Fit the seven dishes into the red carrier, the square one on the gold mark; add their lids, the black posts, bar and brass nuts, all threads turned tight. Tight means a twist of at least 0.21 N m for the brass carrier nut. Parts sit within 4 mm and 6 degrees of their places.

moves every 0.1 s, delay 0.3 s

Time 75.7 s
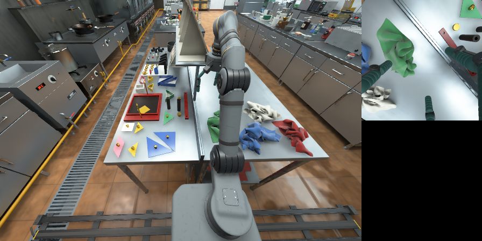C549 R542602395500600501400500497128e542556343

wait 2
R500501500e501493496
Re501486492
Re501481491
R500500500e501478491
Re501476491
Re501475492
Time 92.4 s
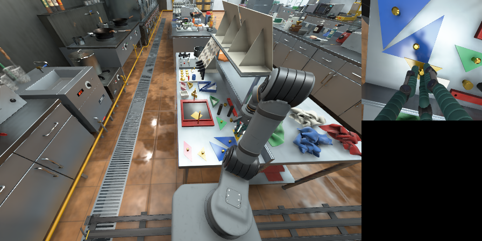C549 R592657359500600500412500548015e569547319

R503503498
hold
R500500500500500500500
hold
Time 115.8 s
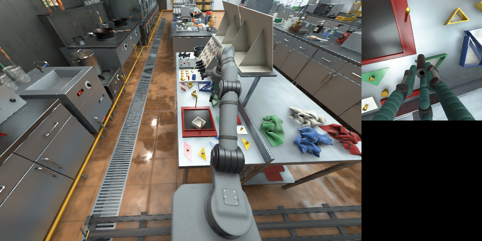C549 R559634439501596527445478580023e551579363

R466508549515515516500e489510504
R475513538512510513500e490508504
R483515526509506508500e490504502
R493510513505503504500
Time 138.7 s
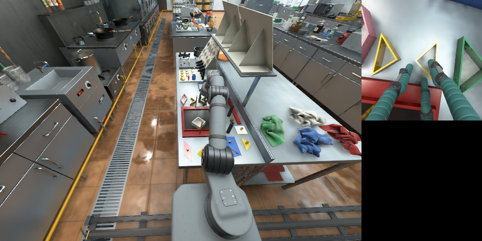C549 R546666450494594532563478575042e542590368

R500500500500500500460
R500500500500500500460
hold
hold
hold
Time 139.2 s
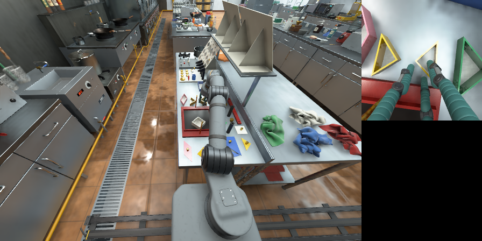C549 R546666450494594533563478575032e542590368

hold
R500500500
hold
hold
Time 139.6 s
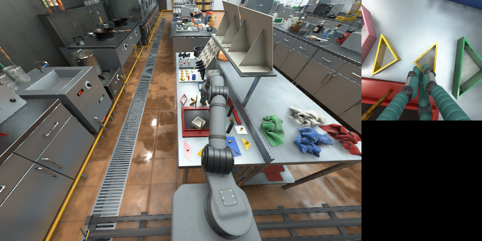C549 R546666450494594532563478575009e542590368

R500497500
R500492500
R500486500
R500484500
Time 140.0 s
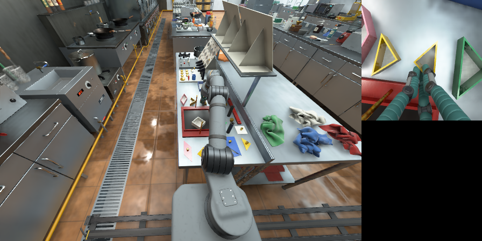C549 R546666450494594532563478575008e542590368

R500487500
R500494500
hold
R500500500
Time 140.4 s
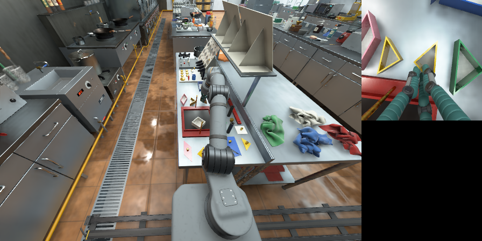C549 R546661450495594533563478575008e542588367

hold
R503493497500496499500
R507481492499491496500
R511473484497480492500
R514475475495466487500
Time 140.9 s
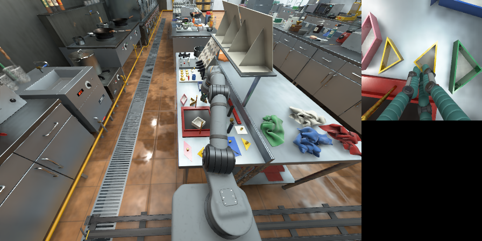C549 R546660450494594532563478575008e543588367

R516482471494458485500
R514487469493455485500
R511490468493454486500
R508491467492453487500
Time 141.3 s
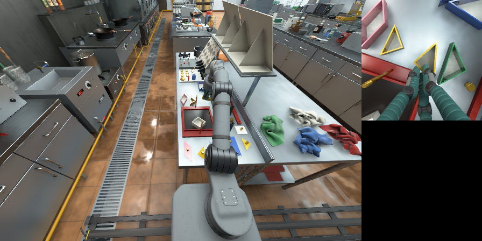C549 R550651443497596528535475590008e545581364

R503493466491453489500
R498495466490453490500
R491497468490453490500
R484498470489453491500
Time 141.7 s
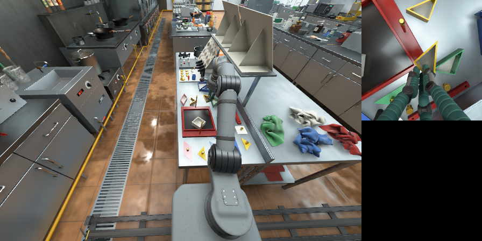C549 R555646430503598519466483592008e547571358

R477500474488452493500
R473503480487452494500
R471505485486453496500
R469505489486453497500
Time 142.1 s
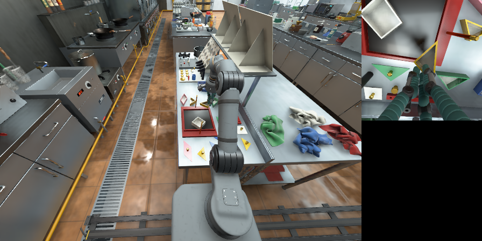C549 R552644417508599509413503550008e544564352

R468506492486454498500
R467508495486455499500
R470511496488462500500
R476514497490474500500
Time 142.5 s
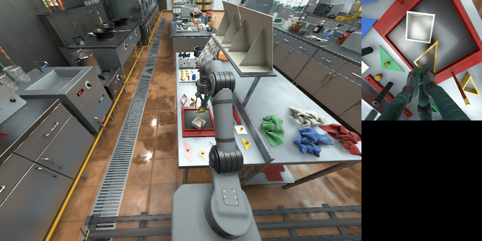C549 R540645410514599497403513480008e536567354

R484512498494486500500
hold
hold
R501499500500500501500
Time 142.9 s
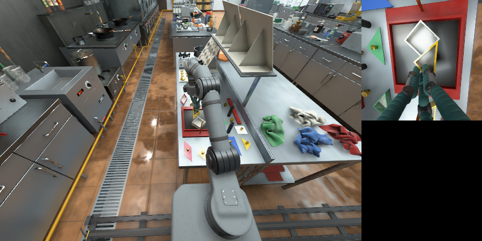C549 R527650408519597488428505430008e526575360

hold
hold
R500503500500500501500
R499506499500500502500
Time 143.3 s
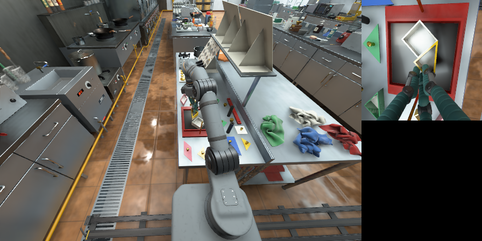C549 R525651408519597487432504427008e524577361

R499511499
R500515500
R500517500
R500516500
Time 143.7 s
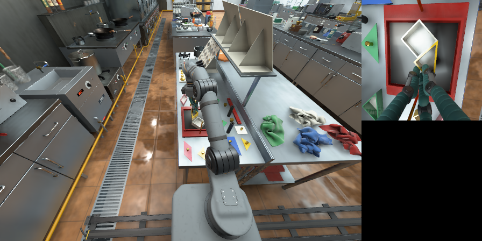C549 R525653408518597486431502427008e525577361

R500513500
R501510500
R500506500
hold
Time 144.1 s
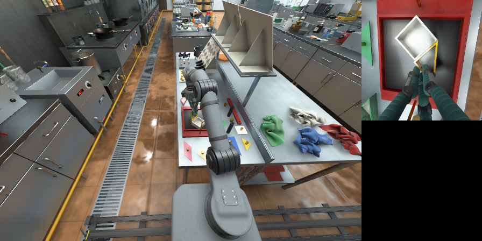C549 R525659408517598486431502427008e525578362

hold
R500501500500500500514
hold
hold
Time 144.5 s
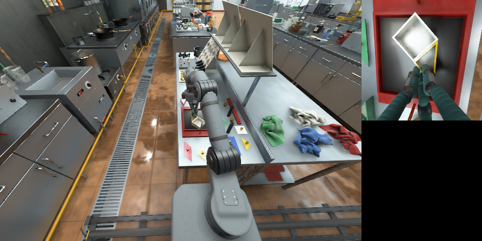C549 R525662408517598486431502427008e525579362

hold
hold
hold
R497486502500500500503
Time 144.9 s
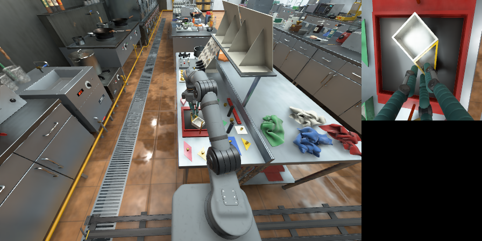C549 R525662408517598486431502427022e526579362

R493472507501499500500
R484472521506494503500
R475481536512486507500
R470493549516477508500
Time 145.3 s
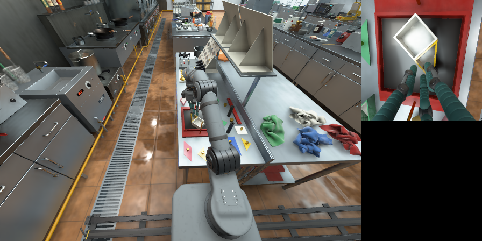C549 R525658409517598487432502427024e525579362

R467502555519470508500
R466507557521467506500
R467508556521468504500
R473507545518476503500
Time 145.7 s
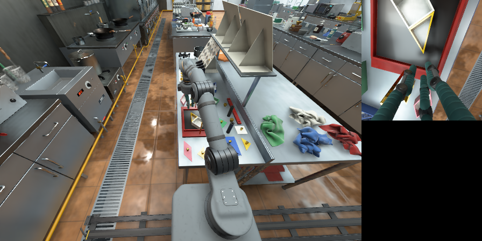C549 R514652425509599507451511413025e522580363

R482507532514486502500
R491504517508494502500
R497502506504498501500
R499500502
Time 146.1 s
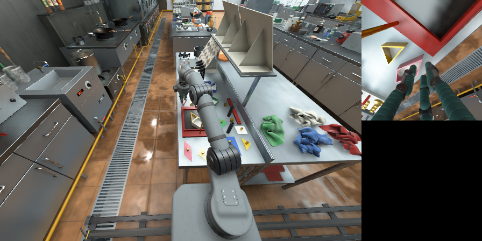C549 R502655445497594534487533407025e521585364

hold
hold
R500504502
R500509504501500501500
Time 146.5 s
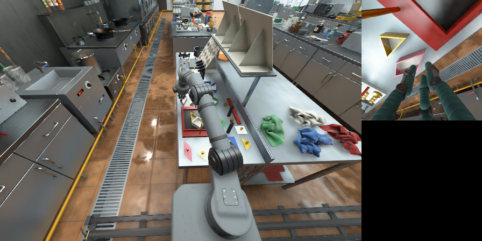C549 R501656448495592538490538408025e522585364

R499516507
R498521508
R498520508
R498515506
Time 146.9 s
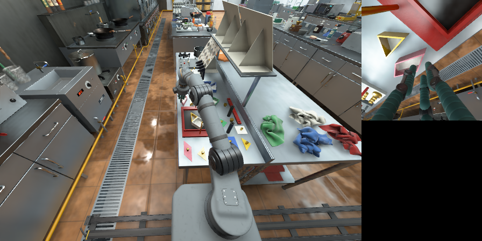C549 R501658449494592539489538408025e522586364

R500507504
hold
hold
hold
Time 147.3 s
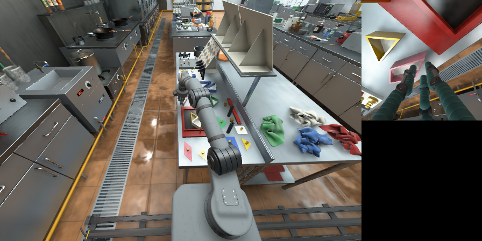C549 R500666452494592539489538408025e521592367

R500500500500500500475
hold
hold
hold
hold
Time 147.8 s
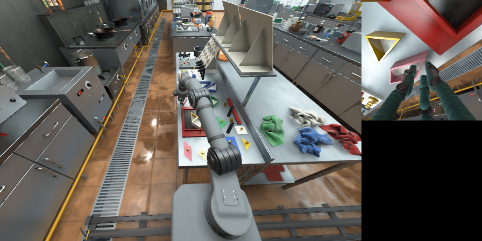C549 R500666452494592539489538408023e521593367

hold
hold
hold
R500497500
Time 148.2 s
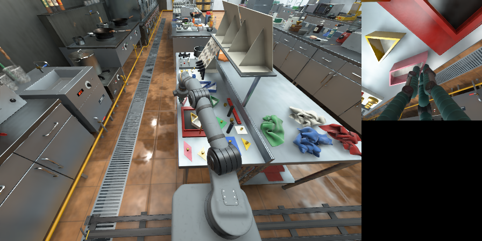C549 R500666452494592539489538408009e521593367

R500491500
R500486500
R500483500
R499486500
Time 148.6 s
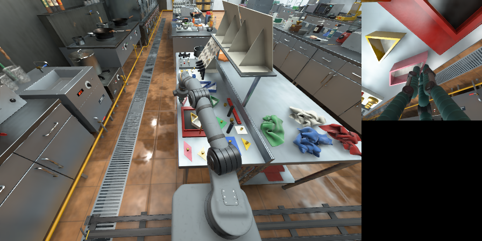C549 R500665452494592539489538408008e521593367

hold
hold
hold
hold
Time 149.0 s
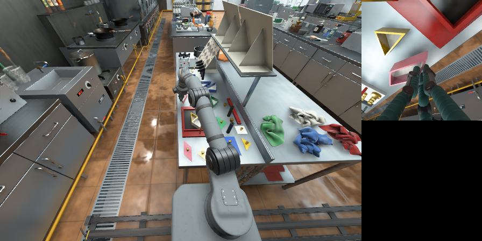C549 R500659452494592539489538408008e520591367

R502487490500498500500
R504475479499496500500e516469483
R509472462498492501500e526457474
R512481448497489502500
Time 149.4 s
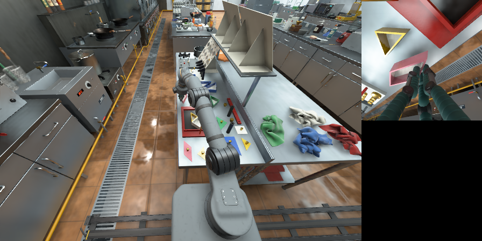C549 R500659452494592539490538408008e520591367

R513489439497486503500
R513493433496485503500
R514497431496484502500
R514502431496484502500
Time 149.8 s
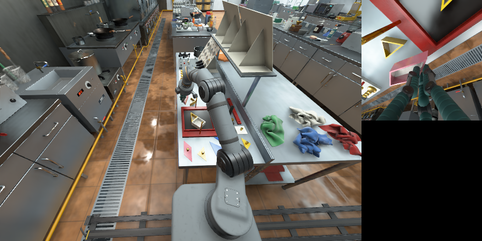C549 R503650435487592537501537407008e530574355

R512506442496488503500
R508508459497492503500
R504507477
R501504491
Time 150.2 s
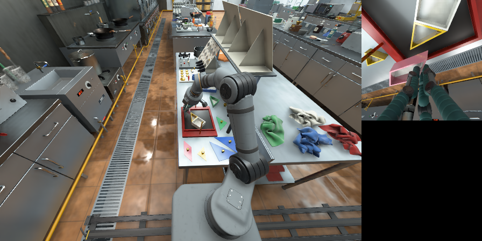C549 R509649406477592530520535409008e544558336

hold
hold
R500502500500499500500
R499505500500499501500
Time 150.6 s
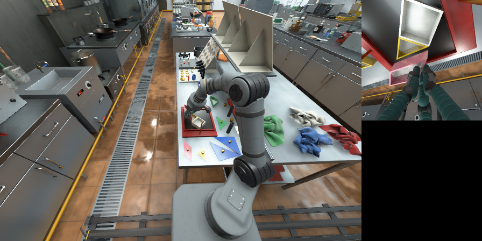C549 R510652397473592527524534409008e549556329

R499511500
R500515500
R501517500
R501516500
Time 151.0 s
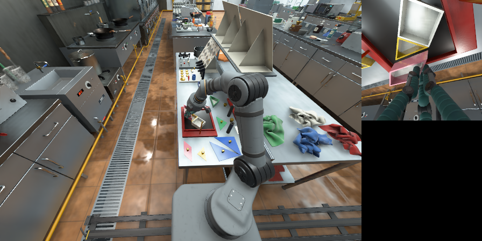C549 R510653398473592527525534409008e549556330

R500513500
R500509500
R500505500
hold
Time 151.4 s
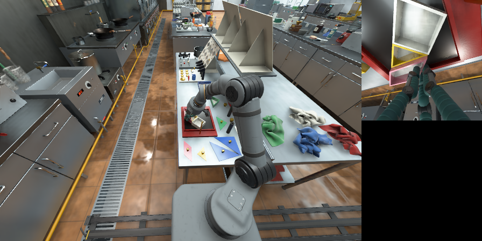C549 R510661398472592527525534409008e549559333

hold
R500501500500500500515
hold
hold
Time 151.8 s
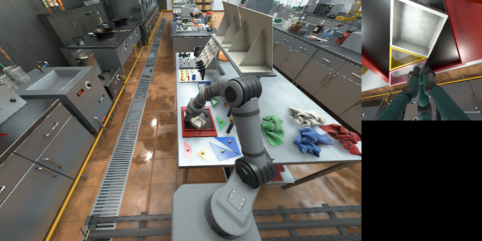C549 R510662398473592527525534409008e548560334

hold
hold
hold
R502493498
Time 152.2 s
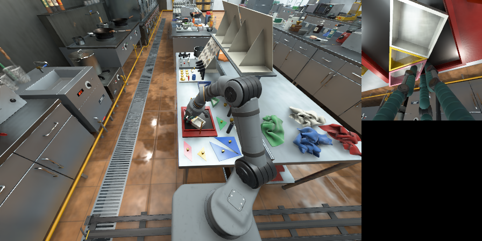C549 R510663398473592527525534409024e548560334

R506480494
R515471499499502499500
R525471513499506497500
R533480529497515496500
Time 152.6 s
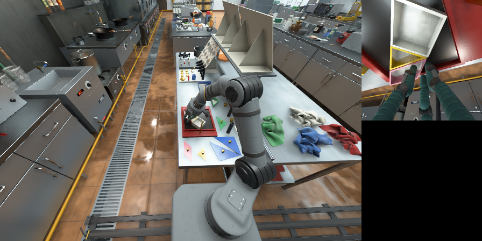C549 R511661397473592527525534409023e549559333

R539491541495526498500
R542499547495535499500
R543503548496539500500
R543504547498540500500
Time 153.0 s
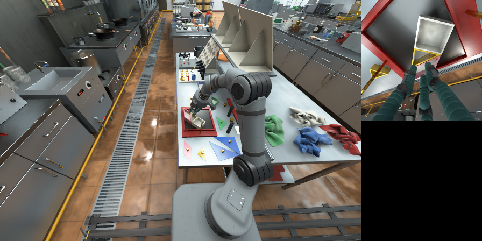C549 R522650404480594528511530405023e552556331

R545505546500540500500
R546506545502540500500
R547507544503541501500
R548508542505540501500
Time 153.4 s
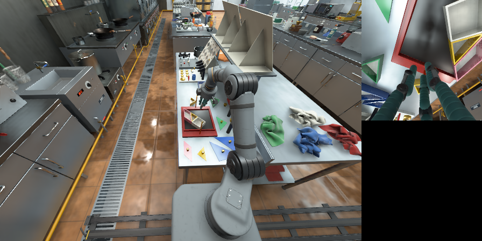C549 R541651424495596529458524413023e552563345

R550510538506538500500
R546510530506531499500
R536509520505519498500
R522505512504508497500
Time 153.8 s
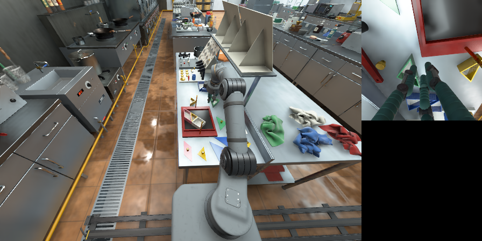C549 R561654441510595530416525451023e553575359

R510502506
hold
hold
hold
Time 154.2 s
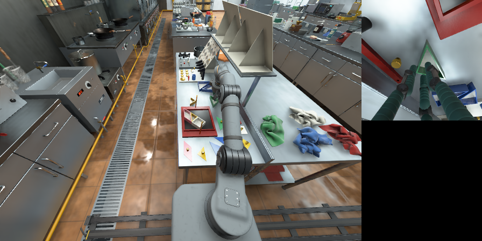C549 R575657448519593532408528474023e555587366

R500502500500501500500
R501506501500501499500
R503513504
R504518506
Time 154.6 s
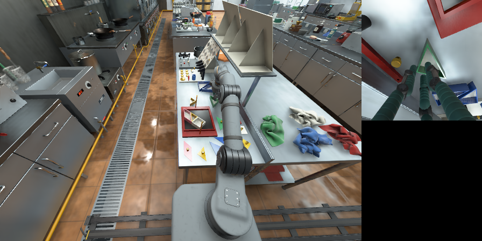C549 R575657449520592532408529475023e555587366

R504518506
R503513505
R501506503501500500500
hold
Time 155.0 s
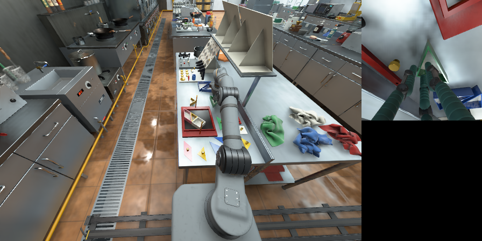C549 R576663450521592532408530475023e555591368

hold
hold
R500500500500500500477
hold
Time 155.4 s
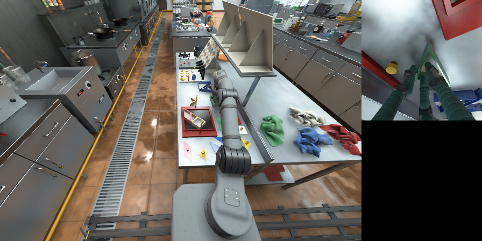C549 R577665451521592533408530476023e555594369

hold
hold
hold
hold
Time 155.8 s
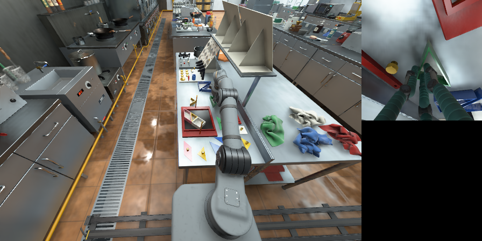C549 R577665451521592533408530476012e555594369

hold
hold
R499498499
R496487495499501501500
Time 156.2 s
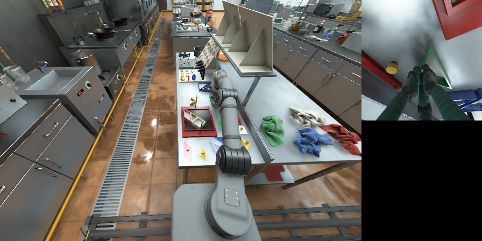C549 R577665451521592532408530476009e555594369

R491473488499504502500
R480465477497513505500
R470464467495524509500
R462471462495536511500
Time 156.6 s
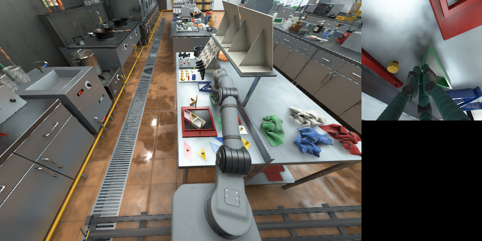C549 R575662450521593532407529477008e555592368

R458479459495544512500
R456486458494547511500
R457490458493547509500
R455494458492548506500
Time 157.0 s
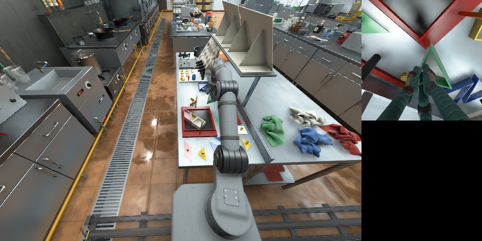C549 R562649436518596520402515515008e549581364

R455496458492548504500e479494496
R454499457491549501500e478496495
R456500458491548499500e479495495
R455502458490548497500e478496495
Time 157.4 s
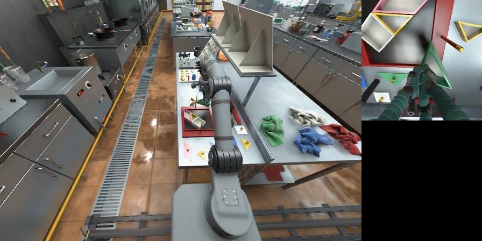C549 R543644419512599500433508574008e539574361

R455504458490547495500e477497495
R455507458489546493500
R458511460489541492500
R468514469491527494500
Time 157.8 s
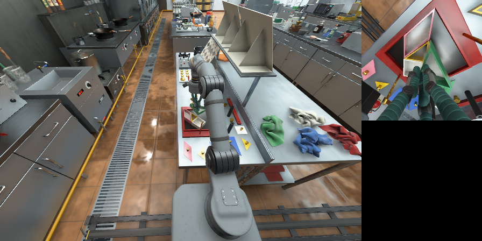C549 R524645402507598481497519598008e530572358

R479514480494513497500
R490508491497505499500
R497503497
hold
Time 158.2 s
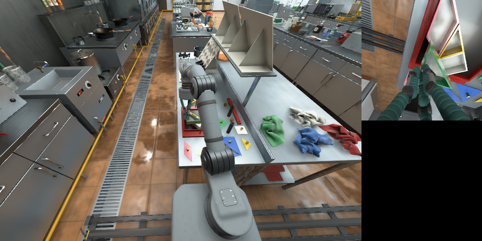C549 R509650387503594465546530584008e521571356

hold
R501502500499500501500
R501505499499499502500
R501511499
